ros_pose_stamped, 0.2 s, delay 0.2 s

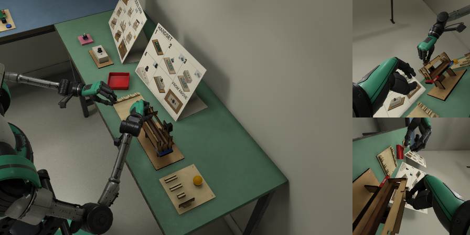R 591 29 176, 76 12 -64, -3 99 15, 0, tips 15 38 124, 16 53 125, 7 44 66, -10 42 59, -21 40 54. L 486 186 158, 64 -53 -56, -42 37 -83, 14, tips 15 -32 124, 24 -61 126, 7 -62 126, -10 -41 66, -21 -39 59. Base. Camera 183 -857 1266, 35 56 -75, 87 -49 4
right_pose: {position: {x: 0.5907, y: 0.0294, z: 0.1764}, orientation: {x: 0.017, y: 0.904, z: 0.075, w: 0.420}}
right_gripper: {position: 0.0000}
right_thumb: {thumb_x: 0.0154, thumb_y: 0.0383, thumb_z: 0.1244}
right_index: {index_x: 0.0164, index_y: 0.0533, index_z: 0.1255}
right_middle: {middle_x: 0.0067, middle_y: 0.0444, middle_z: 0.0663}
right_ring: {ring_x: -0.0098, ring_y: 0.0422, ring_z: 0.0588}
right_little: {little_x: -0.0213, little_y: 0.0405, little_z: 0.0535}
left_pose: {position: {x: 0.4859, y: 0.1857, z: 0.1579}, orientation: {x: -0.371, y: 0.802, z: -0.422, w: 0.202}}
left_gripper: {position: 0.0141}
left_thumb: {thumb_x: 0.0152, thumb_y: -0.0323, thumb_z: 0.1241}
left_index: {index_x: 0.0235, index_y: -0.0612, index_z: 0.1258}
left_middle: {middle_x: 0.0066, middle_y: -0.0616, middle_z: 0.1255}
left_ring: {ring_x: -0.0098, ring_y: -0.0407, ring_z: 0.0656}
left_little: {little_x: -0.0213, little_y: -0.0387, little_z: 0.0595}
base: {forward: 0.0000, left: 0.0000, turn_left: 0.000}

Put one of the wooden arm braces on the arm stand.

right_pose: {position: {x: 0.5893, y: 0.0304, z: 0.1765}, orientation: {x: 0.023, y: 0.878, z: 0.074, w: 0.473}}
right_gripper: {position: 0.0004}
right_thumb: {thumb_x: 0.0166, thumb_y: 0.0435, thumb_z: 0.1230}
right_index: {index_x: 0.0175, index_y: 0.0479, index_z: 0.1237}
right_middle: {middle_x: 0.0067, middle_y: 0.0444, middle_z: 0.0660}
right_ring: {ring_x: -0.0099, ring_y: 0.0421, ring_z: 0.0582}
right_little: {little_x: -0.0210, little_y: 0.0405, little_z: 0.0532}
left_pose: {position: {x: 0.4858, y: 0.1855, z: 0.1580}, orientation: {x: -0.371, y: 0.802, z: -0.422, w: 0.202}}
left_gripper: {position: 0.0143}
left_thumb: {thumb_x: 0.0152, thumb_y: -0.0322, thumb_z: 0.1241}
left_ring: {ring_x: -0.0099, ring_y: -0.0406, ring_z: 0.0649}
left_little: {little_x: -0.0206, little_y: -0.0389, little_z: 0.0588}
base: {forward: 0.0000, left: -0.0001, turn_left: 0.000}
